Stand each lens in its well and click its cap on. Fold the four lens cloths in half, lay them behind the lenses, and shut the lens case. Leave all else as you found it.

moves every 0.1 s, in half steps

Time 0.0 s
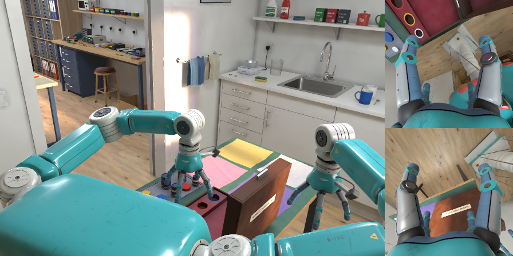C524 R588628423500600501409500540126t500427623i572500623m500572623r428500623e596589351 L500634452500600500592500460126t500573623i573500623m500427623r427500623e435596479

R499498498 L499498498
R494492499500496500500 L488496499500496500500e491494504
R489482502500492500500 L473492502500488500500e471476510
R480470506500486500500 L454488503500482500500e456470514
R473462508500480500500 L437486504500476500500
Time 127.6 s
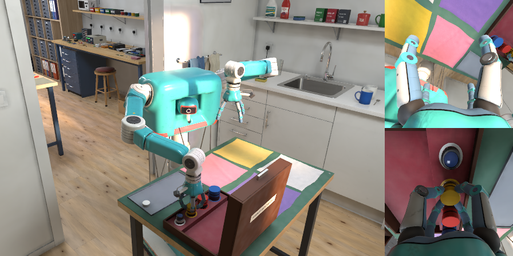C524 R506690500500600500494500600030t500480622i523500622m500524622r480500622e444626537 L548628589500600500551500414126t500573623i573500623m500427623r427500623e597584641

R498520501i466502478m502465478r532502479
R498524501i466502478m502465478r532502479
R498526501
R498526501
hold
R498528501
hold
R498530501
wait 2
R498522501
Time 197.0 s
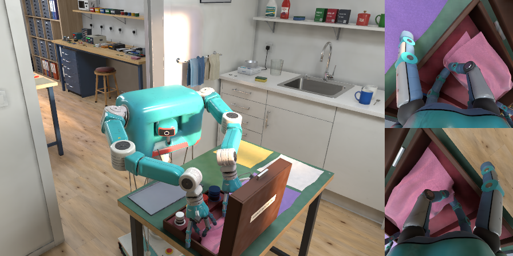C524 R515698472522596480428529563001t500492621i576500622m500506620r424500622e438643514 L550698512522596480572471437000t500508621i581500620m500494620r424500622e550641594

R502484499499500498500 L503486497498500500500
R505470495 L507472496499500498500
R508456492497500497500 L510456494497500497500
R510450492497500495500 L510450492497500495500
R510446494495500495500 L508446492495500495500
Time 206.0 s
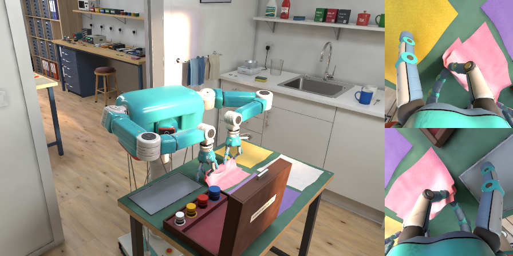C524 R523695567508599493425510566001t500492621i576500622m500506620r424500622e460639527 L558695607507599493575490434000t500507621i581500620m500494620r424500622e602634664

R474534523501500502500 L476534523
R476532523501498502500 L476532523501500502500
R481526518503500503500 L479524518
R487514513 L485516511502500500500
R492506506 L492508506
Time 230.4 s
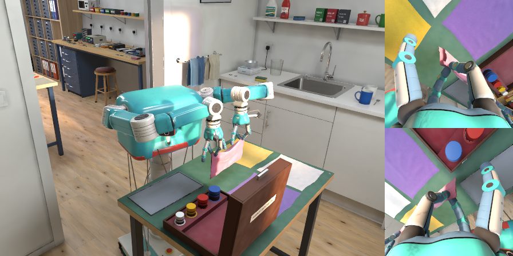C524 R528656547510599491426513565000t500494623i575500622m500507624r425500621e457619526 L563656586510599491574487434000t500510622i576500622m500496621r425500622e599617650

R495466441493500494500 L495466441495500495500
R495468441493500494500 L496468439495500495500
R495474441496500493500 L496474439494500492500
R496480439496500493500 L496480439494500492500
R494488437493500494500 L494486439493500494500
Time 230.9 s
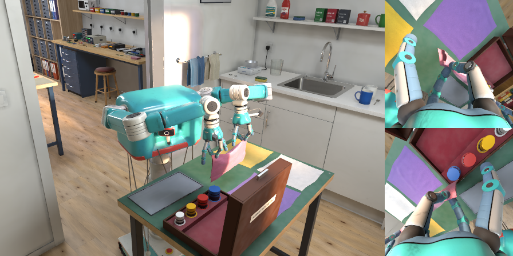C524 R528650530516598486427521565000t500494623i575500622m500507624r425500621e451616522 L562649569516598486573479435000t500510622i576500622m500496621r425500622e593614636

R494492437493500494500 L496492439493500494500
R494496437494500492500 L494496437494500492500
R495498435494500492500 L493498435492500492500
R493498435494500492500 L493498435492500492500
R493498435492500492500 L493498435492500492500
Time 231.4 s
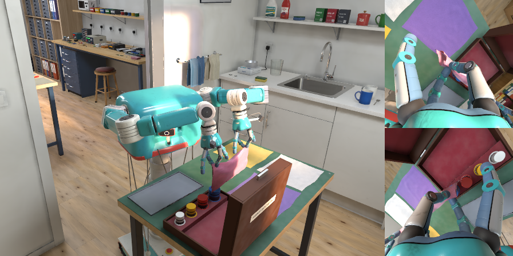C524 R527649512522596481428530563000t500494623i575500622m500507624r425500621e445617519 L561649551522596480572471437000t500510622i576500622m500496621r425500622e586614623

R491498432492500492500 L493498433492500492500
R493500433492500492500 L493498433492502490500
R495500433492500492500 L493500433492500490500
R495500435492500492500 L493500433492500492500
R493498435492500490500 L495500435492500492500
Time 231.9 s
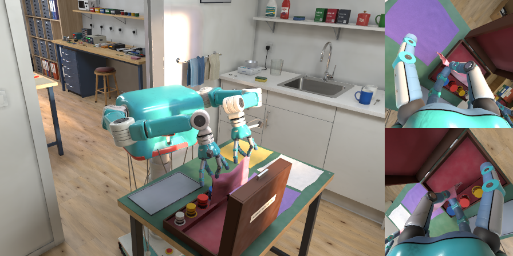C524 R525650493530592474431539560000t500494623i575500622m500507624r425500621e440619516 L560649531529592474569461439000t500510622i576500622m500496621r425500622e575614611

R494498437492500490500 L496500439492500492500
R498500440492500492500 L496500439492500492500
R499502442494500492500 L497502442492500492500
R501506445494500492500 L501506445492500492500
R502514447492500492500 L502512447492500492500
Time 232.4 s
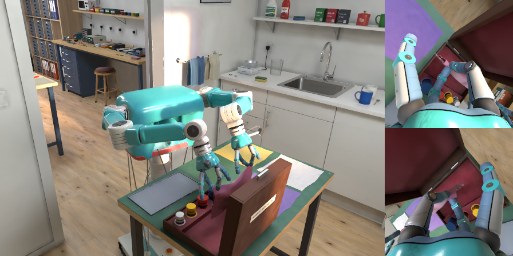C524 R525651478536588469434548558000t500494623i575500622m500507624r425500621e438621515 L560651516536588469566453442000t500510622i576500622m500496621r425500622e562615601

R504526450492500492500 L502526449494502492500
R503538451494500492500 L504536450494502492500
R505546454494500492500 L505546452492500492500
R504550456494500492500 L504550456492500492500
R504540466495500495500 L504540466495500495500
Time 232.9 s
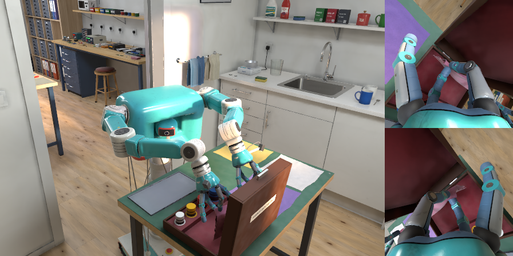C524 R527664463542583463438556555000t500494623i575500622m500507624r425500621e439629515 L561663501542583463562444445000t500510622i576500622m500496621r425500622e549623594

R503526478497500497500 L503526478497500497500
R500510490 L500510490497500497500
hold
hold
hold
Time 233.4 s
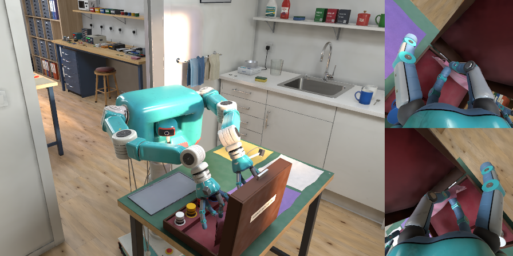C524 R528666460543582463438557554000t500494623i575500622m500507624r425500621e441631515 L562666499543582462561442446000t500510622i576500622m500496621r425500622e544626592

R500498502 L500498502
hold
hold
hold
hold
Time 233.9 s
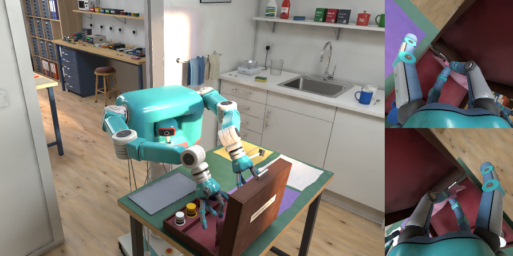C524 R528666460543582462438557554000t500494623i575500622m500507624r425500621e441631515 L562666499543582462561442446000t500510622i576500622m500496621r425500622e544626592

hold
R499494504
hold
hold
hold
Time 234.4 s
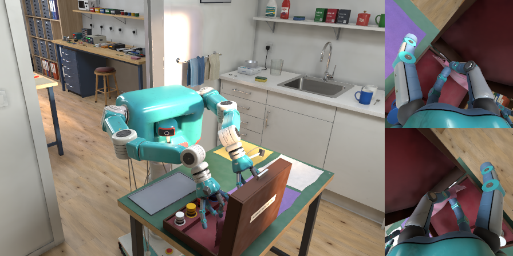C524 R528666461543582462438557554000t500494623i575500622m500507624r425500621e441631515 L562666499543582462561442446000t500510622i576500622m500496621r425500622e544626592

R502502499499500498500 L502502499499500498500
R505508495497500495500 L505508495
R505514495497500497500 L505514495497500497500
R503518497497500497500 L505518497
R499518504500500500500 L501518504500500500500
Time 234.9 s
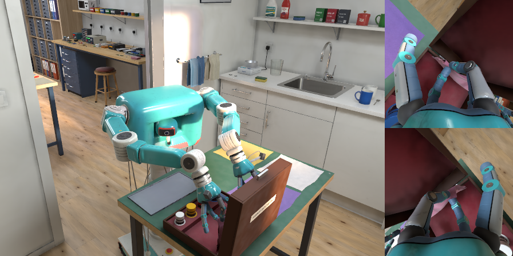C524 R529670459545580461440560553000t500494623i575500622m500507624r425500621e441633515 L563670498544580460560440447000t500510622i576500622m500496621r425500622e543628591

R490518508 L492516508501500502500
R489518510503500503500 L489518510503500503500
R492520508503500505500 L489520510503500503500
R494522507503500505500 L492522506503500503500
R494522507 L495520505503500503500
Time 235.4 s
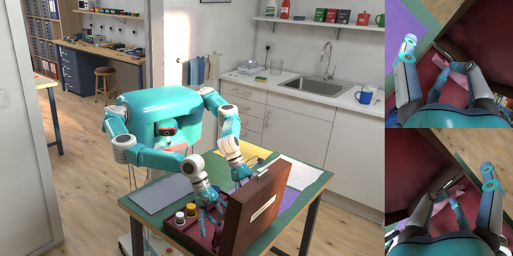C524 R527676461542583463438556554000t500494623i575500622m500507624r425500621e440636515 L561676500542583463562444445000t500510622i576500622m500496621r425500622e545631592

R492518508503500503500 L490518508503500505500
R487514511505500505500 L489514512503500505500
R484512515506500508500 L486514515504500507500
R482512514506500508500 L482512516506500508500
R482514514507500506500 L484512515507500506500
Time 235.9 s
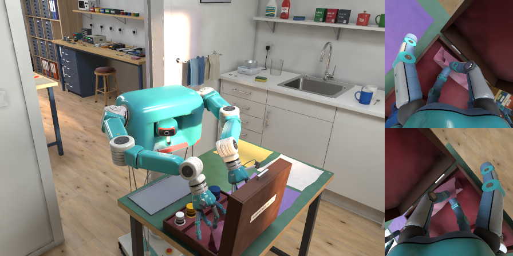C524 R523681464538587467435550557000t500494623i575500622m500507624r425500621e438637514 L557681503537586467565450442000t500510622i576500622m500496621r425500622e547633592

R486514515505500505500 L487514513507500506500
R487514513505500505500 L487516513504500507500
R487516511505500505500 L487516513504500507500
R487516511505500505500 L489518514505500505500
R487516513504500507500 L487518511505500505500
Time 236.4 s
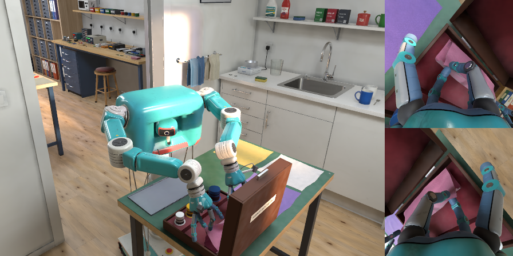C524 R520687467533590471432544559000t500494623i575500622m500507624r425500621e436639513 L554687506532590471567456440000t500510622i576500622m500496621r425500622e549635593

R487518513504500507500 L487516511505500505500
R489518512505500505500 L487516511505500505500
R489518512505500505500 L487518511505500505500
R487516511505500505500 L487518511505500505500
R489516512505500505500 L489516512505500505500
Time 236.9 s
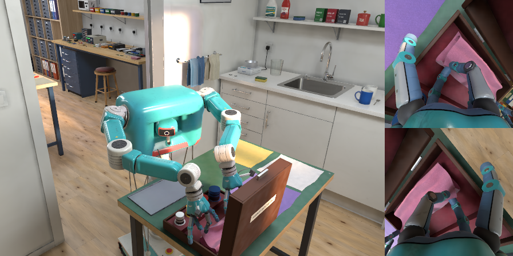C524 R517692470528593476430537561000t500494623i575500622m500507624r425500621e435641513 L551692509528593475569463438000t500510622i576500622m500496621r425500622e549637593

R488516509505500505500 L489516512504500507500
R489518510506500508500 L489518510506500508500
R489518510506500508500 L489518510507500506500
R489516510507500506500 L489516510507500506500
R489514510505500505500 L491514510505500505500
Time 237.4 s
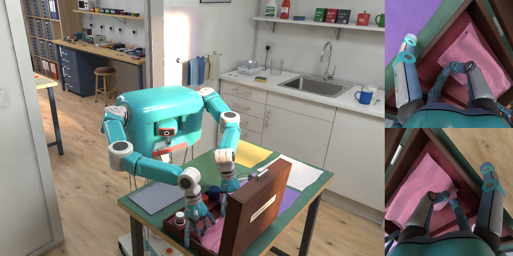C524 R514698473522596481428529563000t500494623i575500622m500507624r425500621e436643514 L548698511522596481572471436000t500510622i576500622m500496621r425500622e548640593

R492512508505500505500 L492512508505500505500
R495508505503500505500 L494508507503500505500
hold
L500498502
R500496502
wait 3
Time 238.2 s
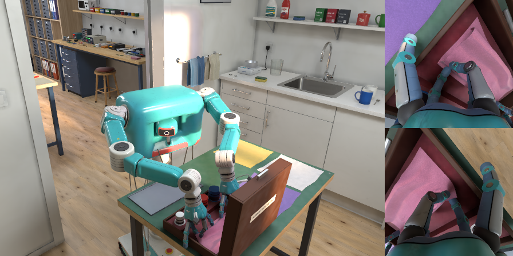C524 R513700473519597483427526563000t500494623i575500622m500507624r425500621e437644514 L547700512519597482572474436000t500510622i576500622m500496621r425500622e547641593

R497498503 L498498501502500500500
R497498503502500500500 L497498503
R498500501 L495498503501500502500
R499500504501500502500 L497500505
R497500503 L495500505503500503500
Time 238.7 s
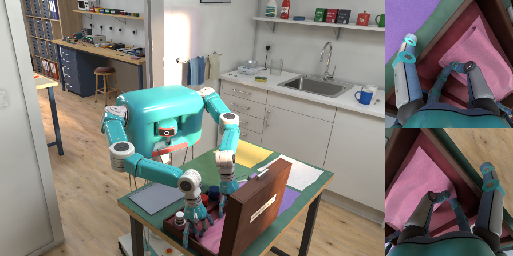C524 R513701474519597484427525564000t500494623i575500622m500507624r425500621e437644514 L546700513518597484572476435000t500510622i576500622m500496621r425500622e547642593

R497498503501500502500 L497500505503500503500
R497500503 L495498505501500502500
R497500503501500502500 L497500505501500502500
R497500503 L497500503503500505500
R498500501 L495500503
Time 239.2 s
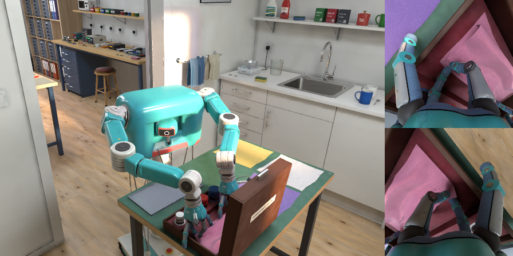C524 R512701474517597485427522564000t500494623i575500622m500507624r425500621e437644514 L546701513515598486573479435000t500510622i576500622m500496621r425500622e546642592

R497500503502500500500 L495498505501500502500
R497500503501500502500 L497498505501500502500
L497498503501500502500
R500496502500500500500 L500496502500500500500
L500496500
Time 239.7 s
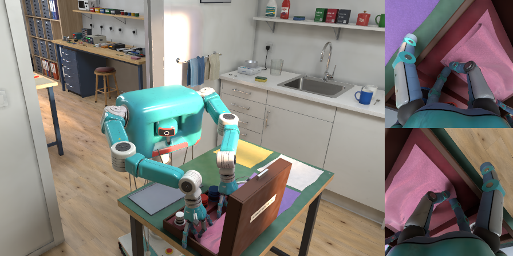C524 R512702475516598486426521564000t500494623i575500622m500507624r425500621e438644514 L545701514513598488574482435000t500510622i576500622m500496621r425500622e546642592

hold
hold
hold
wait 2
R498496500t500506497i503500499m500488493r498500499 L500496500499500498500t500496498i502500499m500506497r497500499
Rt500498499i510500495m500498497r491500496 L502494500t500501499i510500495m500497499r489500494
